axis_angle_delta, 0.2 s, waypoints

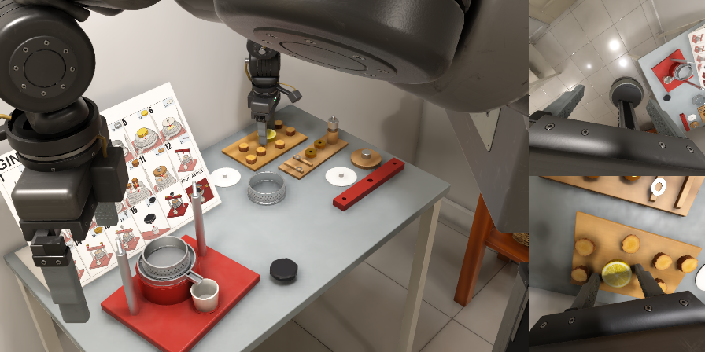R 404 -663 26, 0 0 -100, 28 96 0, 62. L 547 283 518, 0 0 -100, 0 -100 0, 110. Base. Camera 375 672 909, 2 -79 -61, -100 -1 -2

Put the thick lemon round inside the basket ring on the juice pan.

right position: 0.0 0.0 0.0; rotation: 1.00 -0.02 0.07 0.3; gripper: 4.3
left position: 0.0 0.0 0.0
base: 0.0 0.0 -0.1
